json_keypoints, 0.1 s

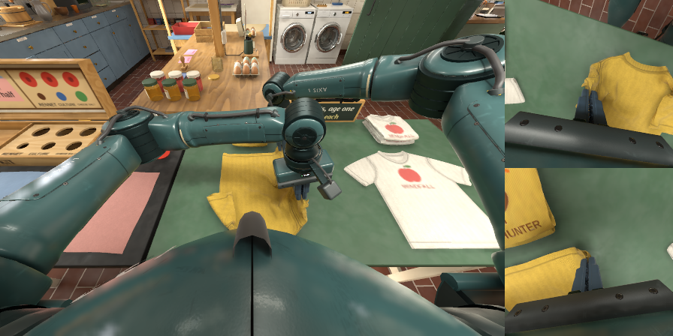R 540 -103 61, 3 -18 -98, -1 -98 18, 2. L 327 -121 99, -2 -19 -98, -11 98 -19, 3. Base. Head 0 50. Camera 106 0 463, 64 0 -77, 0 -100 0
{"right": {"points": [536.3, -80.5, 179.3, 540.1, -91.5, 59.3, 539.8, -113.5, 63.4]}, "left": {"points": [329.3, -98.0, 217.1, 325.3, -109.6, 97.1, 327.8, -132.5, 101.6]}, "base": [0.0, 0.0, 0.000], "head": [-0.001, 0.872]}

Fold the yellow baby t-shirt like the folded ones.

{"right": {"points": [534.0, -64.7, 178.7, 539.9, -81.2, 59.4, 539.5, -104.6, 65.0]}, "left": {"points": [331.7, -75.2, 220.4, 327.0, -91.0, 101.1, 326.5, -110.6, 105.4]}, "base": [-0.2, -0.2, 0.000]}
